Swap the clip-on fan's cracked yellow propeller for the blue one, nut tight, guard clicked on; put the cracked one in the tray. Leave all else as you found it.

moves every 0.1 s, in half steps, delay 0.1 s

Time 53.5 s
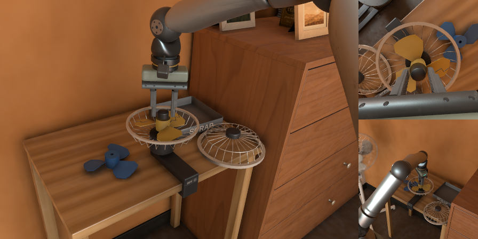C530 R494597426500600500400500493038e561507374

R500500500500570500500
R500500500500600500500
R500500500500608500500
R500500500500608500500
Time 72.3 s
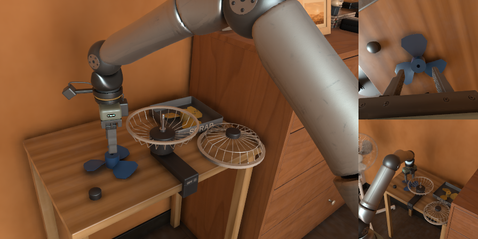C530 R462616414500600500470500595056e529517368

R500510500
hold
hold
hold
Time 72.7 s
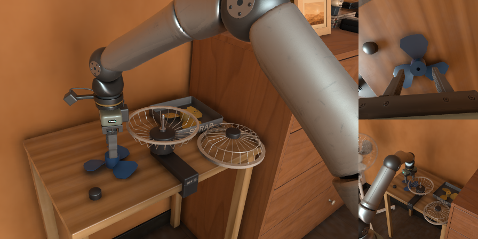C530 R462618414500600500469500595056e529518369

R500508500
R500516500
R500526500
R500528500
R500524500
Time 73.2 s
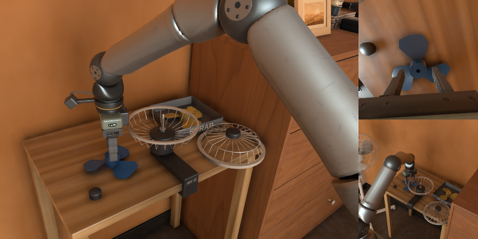C530 R462622414500600500469500595056e528520370

R500514500
R500506500
hold
R500500500500500500460
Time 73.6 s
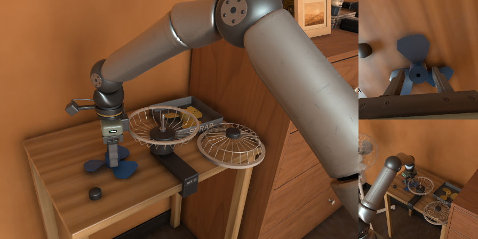C530 R462625413500600500469500595056e527521370

R500500500500500500460
R500500500500500500460
R500500500500500500490
R500500500500500500490
R500500500500500500490
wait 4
R493492497
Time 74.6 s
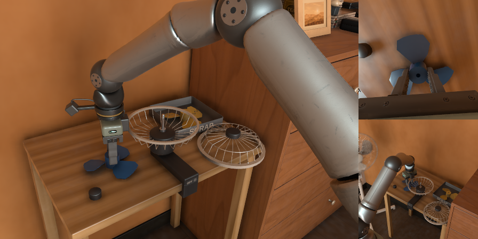C530 R462625413500600500469500595036e527521370

R485480495
R478466493
R473456490
R466442487
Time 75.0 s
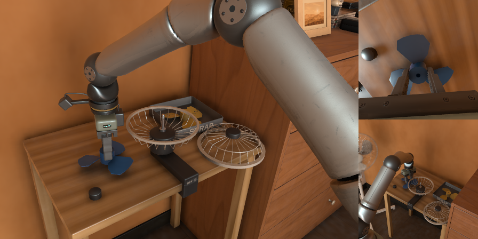C530 R458620412500600500469500595036e527520369

R464430485
R471422488
R482418494
R498414498
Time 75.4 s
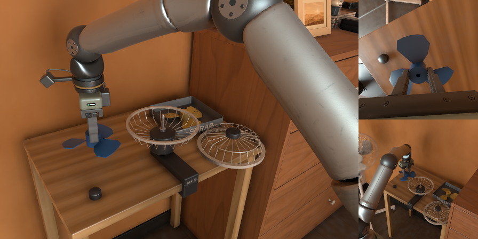C530 R451604410500600500469500595036e525518365

R515410505
R538418516
R556432522
R572454529
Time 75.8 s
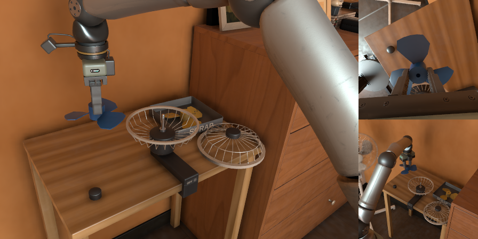C530 R457585412499600500469500595036e530511362

R583472531
R587484534
R587492534
R585500532
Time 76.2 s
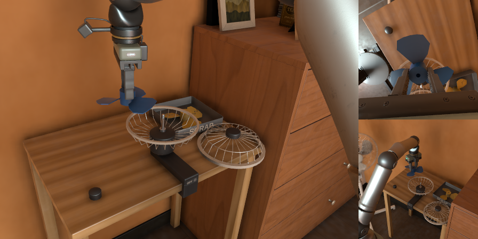C530 R475580419499600500469500595036e541503361

R578508530
R565520525
R551528519
R531534511
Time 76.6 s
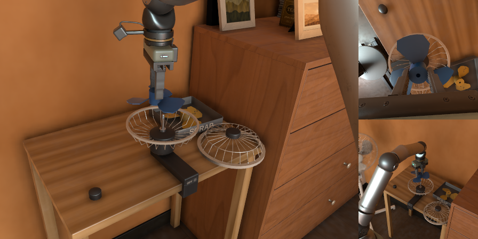C530 R491583425499600500469500595036e550499361

R516536507
R504530501500500498500
R500518500
R500510500
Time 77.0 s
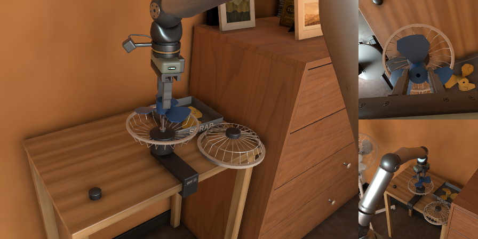C530 R494589426500600500469500595036e552500363

hold
R500500500
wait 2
R500502500
R500506500
R500508500
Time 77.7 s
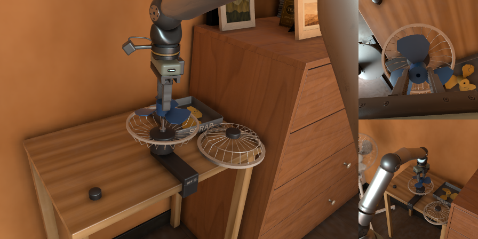C530 R494590426500600500469500595036e551501363

R500508500
R500510498
R500510498
R500510498
